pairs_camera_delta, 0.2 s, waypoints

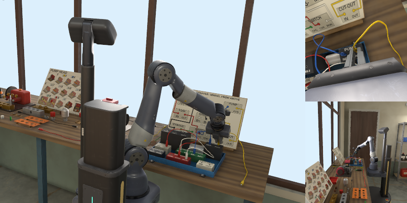R 336 200 1515, 20 67 72, 90 17 -40, 11. Base. Camera 674, 7 -96 -26

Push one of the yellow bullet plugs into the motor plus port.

position x=-1 y=+11 z=+2 rotation rx=-0.2 ry=-0.1 rz=+0.2 grip=-10 | base forward=+0 left=+0 turn_left=+0.0
